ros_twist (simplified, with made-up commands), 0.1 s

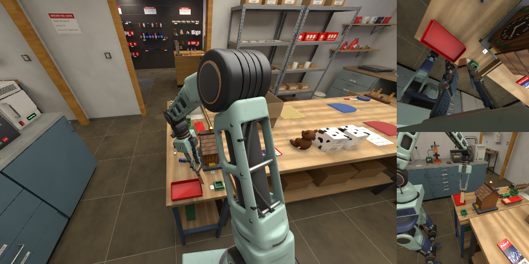R 437 96 187, -15 -28 -95, 87 -49 1, 29. Base. Camera 6 127 738, 78 -8 -62, -10 -100 0

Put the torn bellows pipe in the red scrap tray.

twist: {linear: {x: -0.056, y: 0.121, z: -0.016}, angular: {x: -0.38, y: 0.13, z: 1.30}}
gripper: {position: 0.026}
cmd_vel: {linear: {x: 0.000, y: 0.000}, angular: {z: 0.00}}
